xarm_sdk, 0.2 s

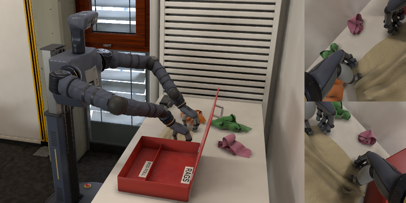R 620 31 816, 4 2 -100, 96 29 4, 27, tips 15 26 124, 21 67 125, 4 69 125, -13 67 121, -28 69 109. L 620 219 816, 4 -1 -100, -99 11 -4, 26, tips 15 -26 124, 21 -67 125, 4 -67 125, -13 -65 122, -28 -67 110. Base. Camera 1031 -1624 1747, -31 87 -38, 94 33 0
right.set_servo_cartesian([620.4, 31.4, 815.6, 177.4, -0.3, 106.8])
right.set_gripper_position(238)
right.move_thumb(14.8, 25.8, 124.0)
right.move_index(20.9, 66.6, 125.1)
right.move_middle(3.8, 68.7, 124.9)
right.move_ring(-13.0, 66.6, 121.3)
right.move_little(-27.6, 68.6, 109.1)
left.set_servo_cartesian([620.3, 218.8, 815.8, -177.5, 0.0, -96.6])
left.set_gripper_position(235)
left.move_thumb(14.9, -25.6, 124.4)
left.move_index(20.9, -66.7, 125.3)
left.move_middle(4.2, -67.5, 125.2)
left.move_ring(-12.6, -65.5, 122.1)
left.move_little(-28.1, -67.4, 109.6)
base.move(0.0, 0.0, 0.0)

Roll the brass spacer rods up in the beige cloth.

right.set_servo_cartesian([622.0, 31.6, 809.6, 177.4, -0.2, 106.8])
right.set_gripper_position(2)
right.move_thumb(17.1, 41.6, 118.2)
right.move_index(20.4, 58.8, 123.0)
right.move_middle(4.3, 63.6, 123.9)
right.move_ring(-13.0, 64.5, 121.3)
right.move_little(-27.6, 66.3, 109.0)
left.set_servo_cartesian([621.6, 219.9, 809.8, -177.5, 0.0, -96.6])
left.set_gripper_position(10)
left.move_thumb(16.0, -36.6, 121.3)
left.move_index(20.4, -61.4, 124.2)
left.move_middle(4.2, -64.4, 124.7)
left.move_ring(-12.6, -64.7, 121.1)
left.move_little(-27.1, -67.1, 109.6)
